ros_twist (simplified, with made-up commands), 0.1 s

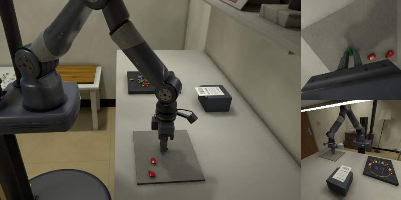R 487 -219 846, 0 0 -100, -11 -99 0, 17. Base. Camera 335 -870 1428, 13 85 -51, 99 -12 4

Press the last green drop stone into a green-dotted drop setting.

twist: {linear: {x: -0.001, y: 0.002, z: 0.086}, angular: {x: 0.00, y: 0.00, z: 0.00}}
gripper: {position: 0.000}
cmd_vel: {linear: {x: 0.000, y: 0.000}, angular: {z: 0.00}}
